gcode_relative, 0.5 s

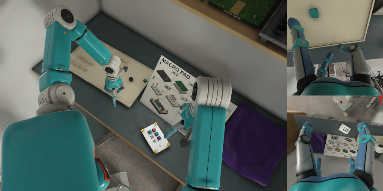R 418 35 559, 0 0 -100, -1 100 0, 126, tips 0 -73 123, 72 0 123, 0 72 123, -72 0 123. L 257 484 78, -2 -8 -100, 98 -19 0, 20, tips 0 17 123, 93 0 111, 0 -17 123, -92 0 112. Base. Camera 193 -184 1245, 15 46 -88, 97 -25 4

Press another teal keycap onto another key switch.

T2 G91 G1 X96.8 Y87.4 Z-5.7 A0.3 B0.0 C25.3 S20.4
T2 M100 (ring) 0.9 0.0 0.7
